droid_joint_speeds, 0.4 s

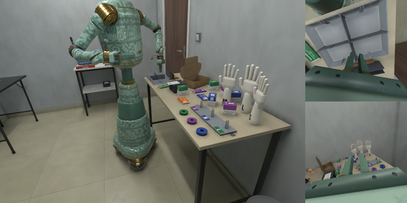R joints -46 18 44 123 142 -49 104, 286 -416 378, 94 33 1, 33 -94 1, 20. L joints 42 67 -101 118 56 -63 93, 216 315 95, 0 -1 -100, -11 99 -1, 14. Torso joints 522. Base. Camera 718 -1253 525, -33 84 -43, 94 34 -5

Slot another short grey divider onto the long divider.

[0.00, 0.00, 0.00, 0.00, 0.00, 0.00, 0.00, 0.82, 0.38, 0.05, -0.20, -0.35, 0.40, 0.27, -1.82, 0.87, -0.001, 0.000, 0.000, 0.000]
